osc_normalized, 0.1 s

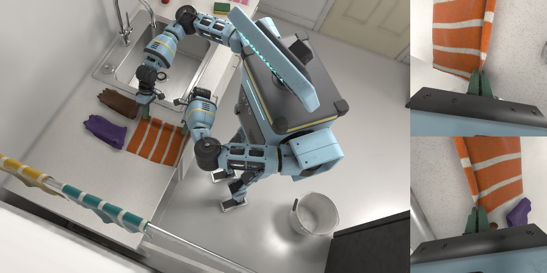R 478 -235 934, 21 46 -86, 56 67 49, 3. L 324 -115 930, 41 27 -87, -56 -67 -48, 3. Base. Camera 497 477 2173, -19 -39 -90, -95 29 7

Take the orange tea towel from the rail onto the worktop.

[-0.013, -0.015, -0.006, 0.000, 0.000, 0.000, 1.00, -0.011, -0.015, -0.004, -0.022, 0.033, -0.001, 0.89, 0.000, 0.000, 0.000]
